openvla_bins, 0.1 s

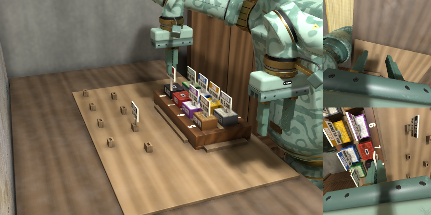R 28 -111 1146, 0 91 42, -94 15 -31, 3. L 232 40 813, 1 91 42, -94 15 -31, 45. Base. Camera 541, -1 -91 -42

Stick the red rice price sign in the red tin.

135 130 128 128 128 128 0 128 128 128 128 128 128 105 128 128 128
